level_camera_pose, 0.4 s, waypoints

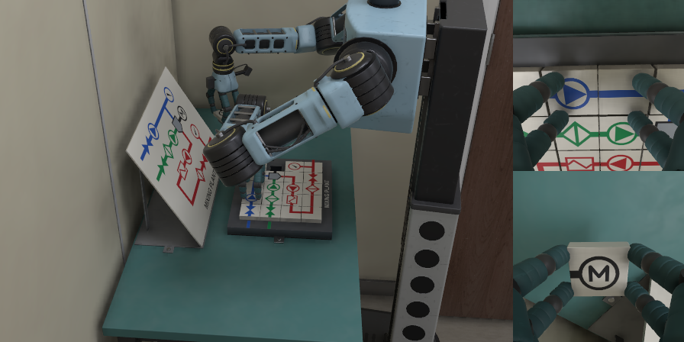R -99 943 1705, -1 100 1, 54 2 -84, 43, tips 18 -29 130, 19 30 131, -19 30 131, -19 -29 131. L -16 971 1373, 0 100 0, 12 0 99, 53, tips 19 34 131, 19 -35 131, -19 -35 131, -19 34 131. Base. Camera 1808, 0 56 83, 100 1 0
R475736676499600501554502416043t500500500i500500500m500500500r500500500 L496743593500600500512500599053t500500500i500500500m500500500r500500500 B500500500

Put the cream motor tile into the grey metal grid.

R490736664500600500598500482028t500514496i500476493m500476493r500523493 L496741593500600497512503599053
